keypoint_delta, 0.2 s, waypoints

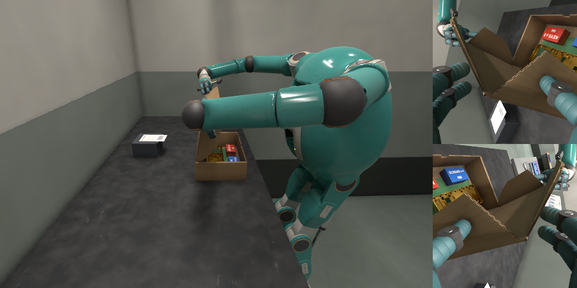R -35 247 1028, 13 36 -92, -28 -88 -38, 73, tips 0 -46 145, 12 45 146, -12 44 147. L -26 245 743, 9 34 94, 32 88 -35, 75, tips 0 47 146, 12 -45 146, -12 -45 147. Base. Camera 495, 0 42 91, 100 -1 0

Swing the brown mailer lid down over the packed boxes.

R531510498476499496503501501t500500500i500500500m500500500 L531508506475502501501503498t500498500i500500501m500500500 B500500500
